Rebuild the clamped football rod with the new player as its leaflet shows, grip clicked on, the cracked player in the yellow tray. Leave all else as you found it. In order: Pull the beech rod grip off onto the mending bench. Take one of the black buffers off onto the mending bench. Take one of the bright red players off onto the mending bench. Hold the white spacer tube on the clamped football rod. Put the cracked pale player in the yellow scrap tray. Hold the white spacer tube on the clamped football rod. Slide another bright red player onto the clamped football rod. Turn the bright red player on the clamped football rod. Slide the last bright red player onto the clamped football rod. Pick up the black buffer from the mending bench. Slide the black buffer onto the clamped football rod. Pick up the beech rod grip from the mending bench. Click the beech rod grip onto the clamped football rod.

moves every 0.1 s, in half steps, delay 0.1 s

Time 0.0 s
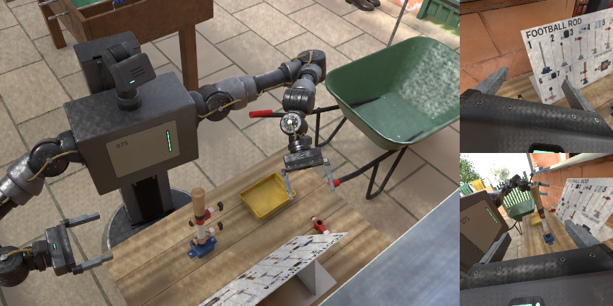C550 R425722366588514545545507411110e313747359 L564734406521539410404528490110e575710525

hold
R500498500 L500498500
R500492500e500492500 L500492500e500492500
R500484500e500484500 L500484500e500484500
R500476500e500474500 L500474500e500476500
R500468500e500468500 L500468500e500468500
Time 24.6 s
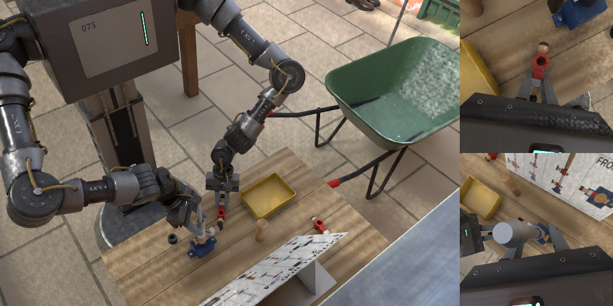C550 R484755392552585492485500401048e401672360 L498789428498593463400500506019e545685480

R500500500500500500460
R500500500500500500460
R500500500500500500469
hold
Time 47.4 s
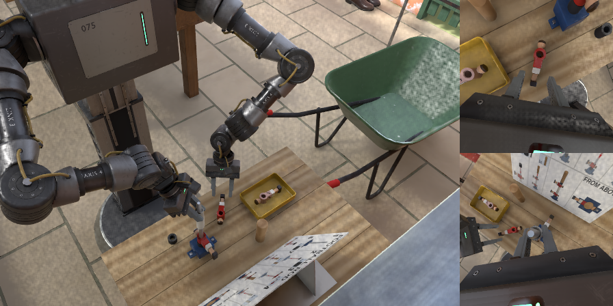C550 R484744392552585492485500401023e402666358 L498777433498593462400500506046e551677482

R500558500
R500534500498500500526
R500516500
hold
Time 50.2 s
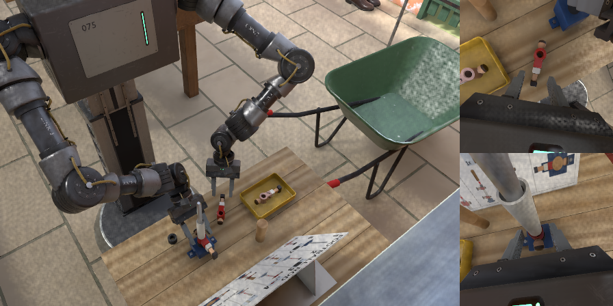C550 R484775390542568441419500441053e413694381 L498777433498593462400500506046e551676482

R500500502
R498500500500500500460
R500500500500500500460
R500500500500500500460
hold
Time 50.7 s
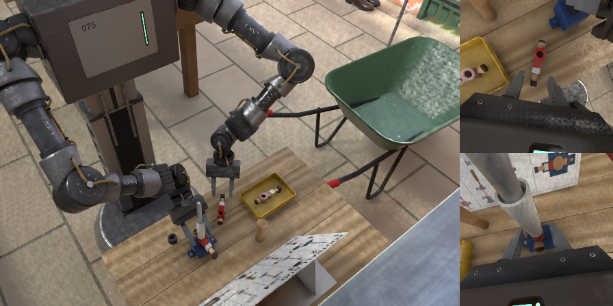C550 R484775391543568441419500441038e413694381 L498777433498593462400500506046e551676482

R498500500500500500462
hold
R500500500
hold
hold
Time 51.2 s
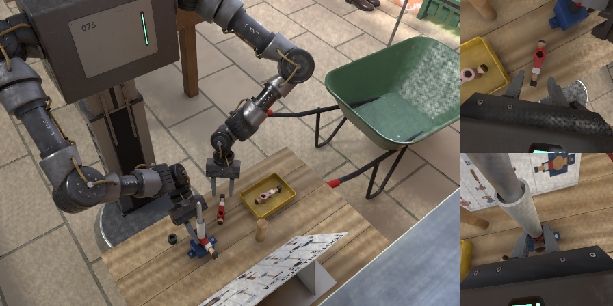C550 R484775391543568441419500441027e413694381 L498777433498593462400500506046e551676482

hold
hold
R500500500500492500500 L499512494
R500500502500482498500 L500524490502500500500
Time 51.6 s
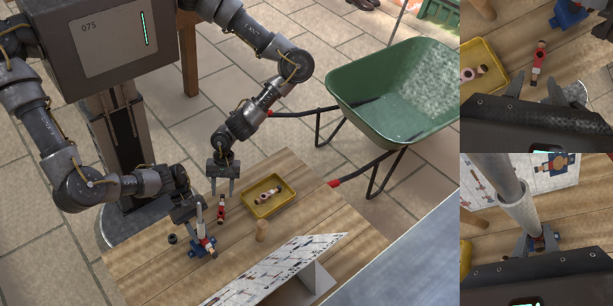C550 R484775391543568441419500441027e413693381 L498777433498593462400500506046e551677481

R502500502500472498500 L498542482
R502500502500464500500 L500552478
R502500502500460502500e529436474 L498548480
R500500502500458502500e520446476 L501534485500500502460
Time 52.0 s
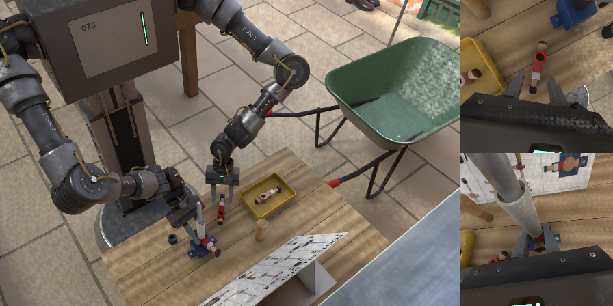C550 R484775391555568451433500426027e418682376 L498786429498593463400500506046e546682479

R500500502500458500500e505460476 L500518492500500500460
R500500502500458500500e496472478 L500506498500500500460
R500500502500460500500e477486476 L498500500500500500470
R500500502500460500500e462498473
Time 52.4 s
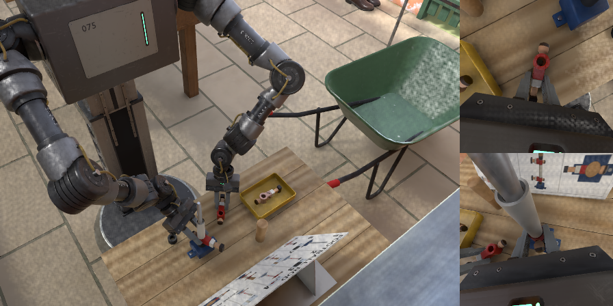C550 R484775391566568468457500410027e418676371 L498789428498593463400500506019e545684478

R500500502500458500500e460502473
R500500502500458500500e462498475
R500500502500460500500e463498477
R500500502500460500500e459502478
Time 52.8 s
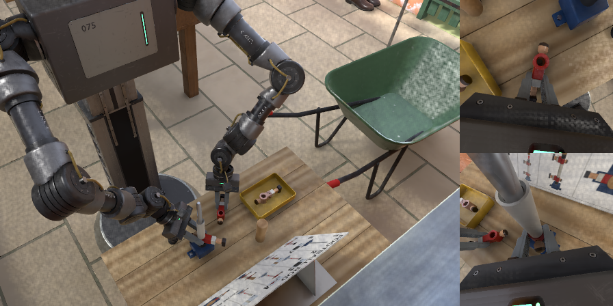C550 R484775392572568488484500401027e410676366 L498789428498593463400500506019e545684478

R500500502500460500500e460504482
R498500502500458500500e464506485
R498500502500458500500e467504486
R498500502500458500500e473504489
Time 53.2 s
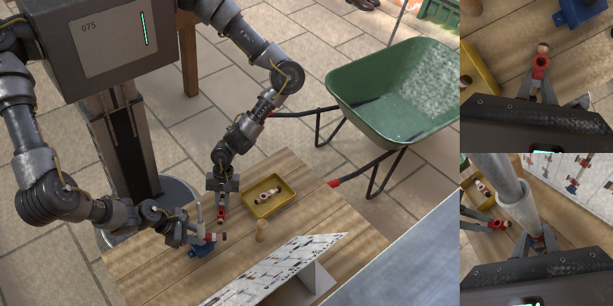C550 R484775392573568509512500401027e403677363 L498789428498593463400500506019e545684478

R500500502500460502500e480504494
R500500502500460502500e489506498
R498500502500460500500e490506500
R498500502500460500500e499508504
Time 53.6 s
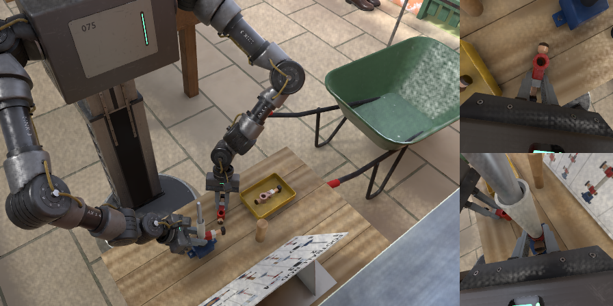C550 R484775393567568529540500408027e400678362 L498789428498593463400500506019e545684478

R498500500500466500500e503508505
R500500500500476500525
R500500500500488500500
R500500500500496500500
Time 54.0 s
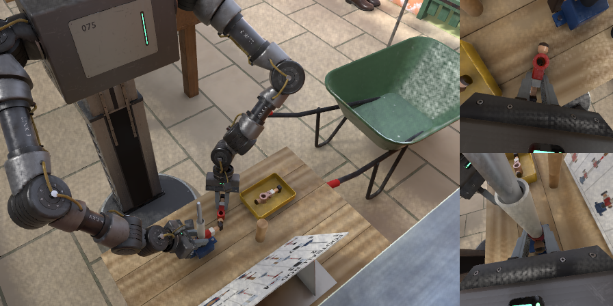C550 R484775393560568542558500419031e401679363 L498789428498593463400500506019e545684478

hold
hold
hold
R498498500e493504497 L500498500
R491490494e480500492 L500488500
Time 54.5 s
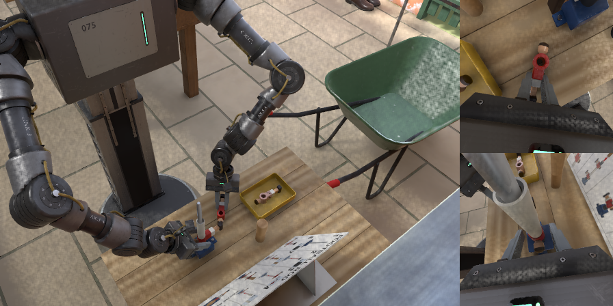C550 R484775393559568543559500419052e401679363 L498789428498593463400500506019e545684478

R481480487500502502503e468494484 L500472500498502500500
R472472481499508504500e458480476 L500446498498506500500
R466470482495518507500 L500424498500512500500
R465474487492528512500 L498406492500520500500
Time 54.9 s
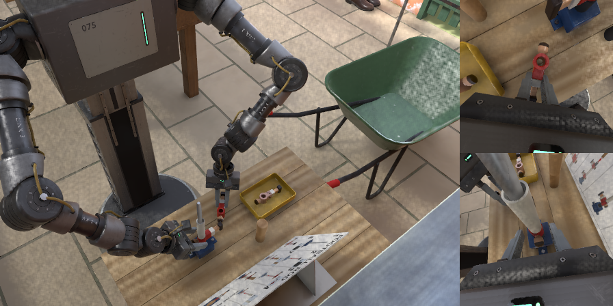C550 R480771390559570540556500417055e393676359 L498782428496593463400500509019e549677478

R464482493491534514500 L497396486500528500500
R464492501493536516500 L496394482502532500500
R466496505493538518500 L495392476502534500500e519408472
R467500507495538517500 L497392474502536500500e515406474
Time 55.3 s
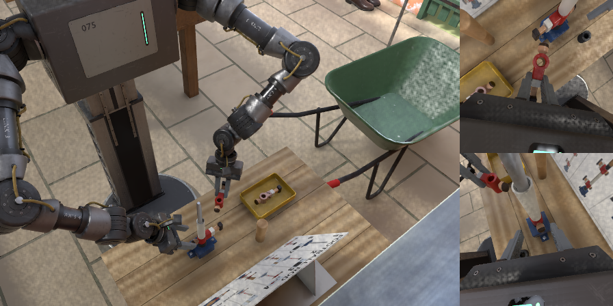C550 R473768389560577522535500406055e386673356 L497761425490593464404500527019e554661475

R469502510495538517500 L497392474500538500500e512402479
R468508513496538519500 L497394476500538500500
R470510514498538519500 L497392474500538500500
R473514516500538518500 L492394469500536502500
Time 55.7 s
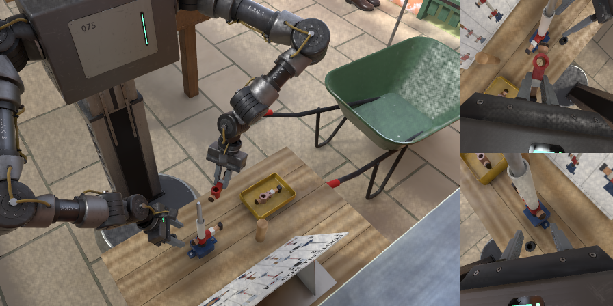C550 R466769391553585505509500400055e387674356 L497740420481593468414500551019e556643472

R473516516500538520500 L488400462500536502500
R473518518502538520500 L483410444500536500500
R473518518502538520500 L478424431500534500500e466434452
R471522520504538520500 L474448422500528500500
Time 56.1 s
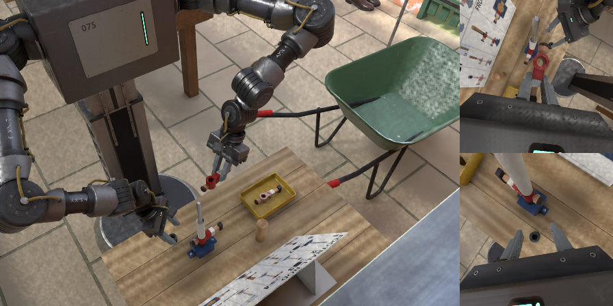C550 R461772394541591493483501401055e392678360 L494721411474593473429500570019e553628466

R472522522504536518500 L474468422500524500500
R475520519505530513500 L479486439500516500500
R481516518504524511500 L488494460500510500500
L494500483
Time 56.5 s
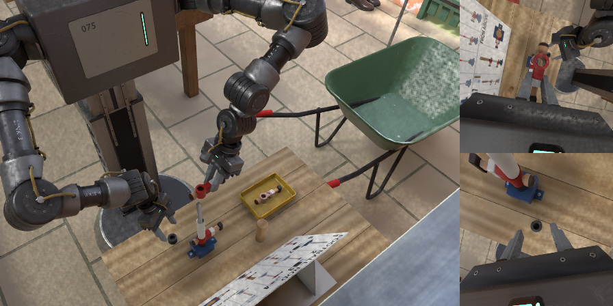C550 R456776398529595488461501408055e397683364 L489716398470593478440499580019e545625457

hold
R498500500
hold
hold
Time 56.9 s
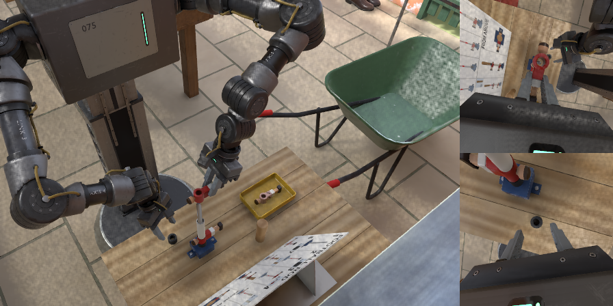C550 R455777399527596488457500410055e397683364 L489716396470593478441499581019e545625456

hold
R504512499e507500505 L498510500
R508526498 L498522502
R513544495 L498532502
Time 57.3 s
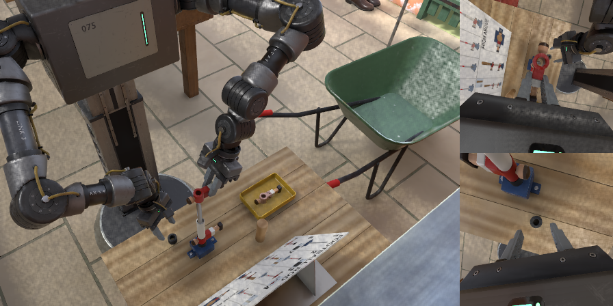C550 R455778399527596488458500409055e398683365 L489717396470593479441499581019e545626456

R515554493 L500534502498498500500
R515548493 L500536500
R509534496500502500460 L500544500
R506518499500500500460 L500564500
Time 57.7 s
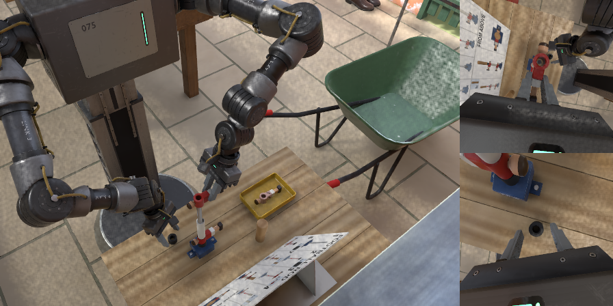C550 R458788398527596488457500409055e399688369 L489724396470593478440500580019e545632455

R502508500500500500460 L500580502
R500502500500500500460 L500584502
R500500500500500500469 L500574502
L500554502
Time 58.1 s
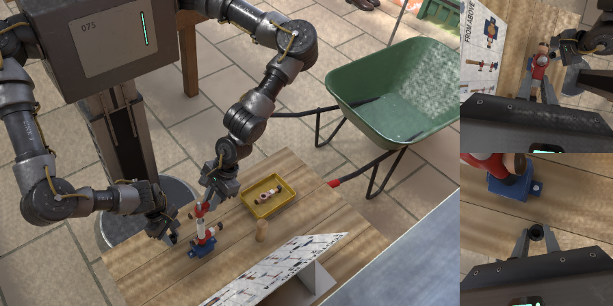C550 R459790398526596488457500410028e400689369 L489740397470593478440500580019e543644454

L500534502500500500527
L500516502
hold
L500500500
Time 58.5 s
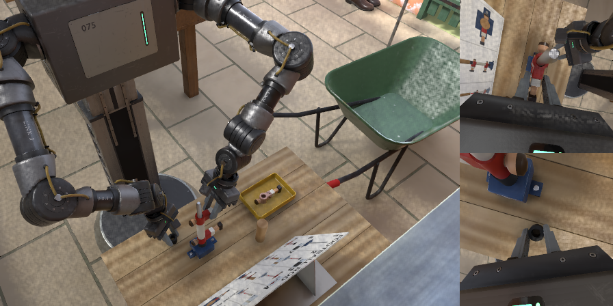C550 R459790398526596488457500410028e400688369 L489746397470593478440500580039e542648453

hold
hold
R500498500 L500496500
R500490500 L503486504
R500482500 L509474506500498500518
